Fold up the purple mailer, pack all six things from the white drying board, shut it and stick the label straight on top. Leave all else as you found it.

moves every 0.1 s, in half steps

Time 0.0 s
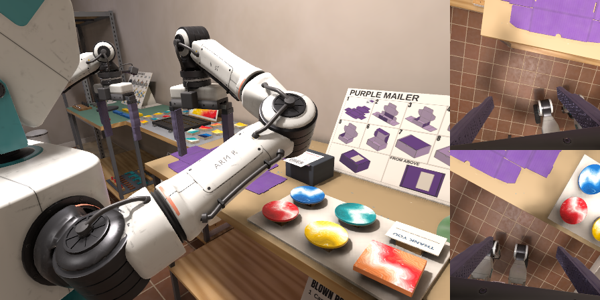C521 R483567416500600500586500448128e522533361 L411569479500600500586500449128e347534457

hold
B500500503
B500500512
B500500525
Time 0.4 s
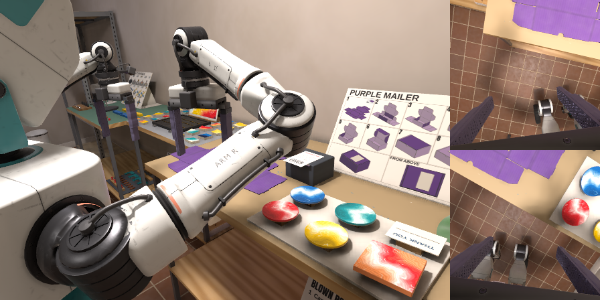C521 R481567418500600500587500450128e521533363 L408569479500600500587500451128e345534456

L497500501 B500500537
R497500501 B500500548
L498500499 B500500557
L498500499 B500500564
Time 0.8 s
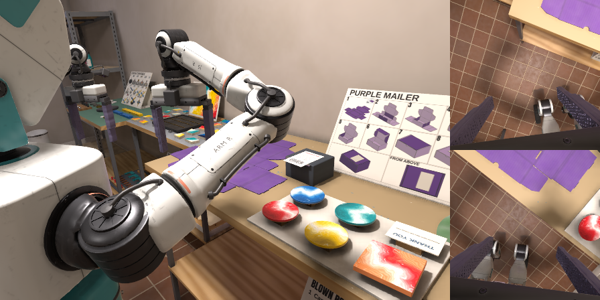C521 R468567430500600500594500465128e517533380 L386569478500600500594500465128e330534447

L498500499 B500500570
B500500574
B500500575
B500500574
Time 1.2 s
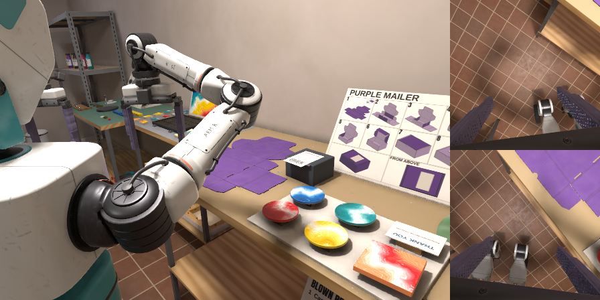C521 R446567443500600500599500487128e505533405 L355569471500600500599500487128e308534428

B500500571
B500500567
B500500560
B500500552
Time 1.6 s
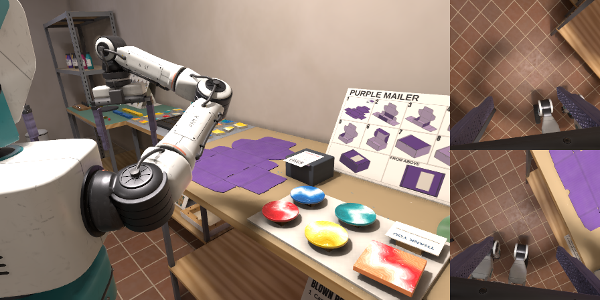C521 R425567449500600500600500507128e490533425 L330569459500600500600500507128e292534406

B500500542
B500500530
L502500501 B500500518
R502500501 B501500507
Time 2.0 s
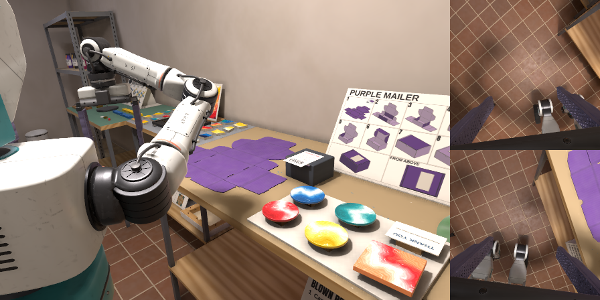C521 R416567451500600500599500515128e481533433 L321569452500600500599500515128e286534395

L503500503 B506500501
R502500501 L501500503 B516500499
B528500500
B538500501
